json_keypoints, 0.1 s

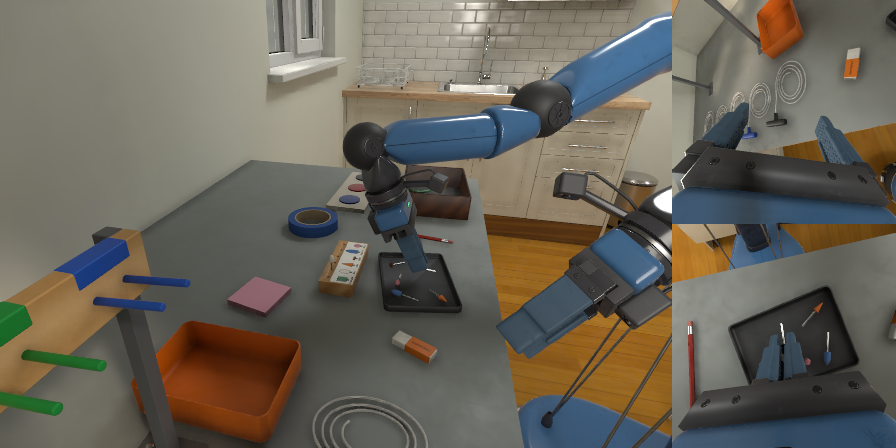R 573 44 41, -44 4 -90, 12 99 -1, 9. L 497 336 138, 72 20 -66, -41 -65 -64, 94. Camera 642 657 409, 11 -89 -44, -99 -13 0
{"right": {"points": [626.0, 38.5, 148.5, 571.0, 29.1, 41.3, 574.5, 58.2, 41.0]}, "left": {"points": [410.3, 311.3, 217.8, 473.5, 298.5, 101.6, 519.8, 372.9, 174.6]}}

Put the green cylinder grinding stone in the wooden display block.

{"right": {"points": [632.3, 49.2, 171.1, 586.9, 33.7, 60.2, 590.9, 62.0, 58.3]}, "left": {"points": [410.1, 311.4, 217.8, 473.4, 298.7, 101.7, 519.7, 373.0, 174.7]}}
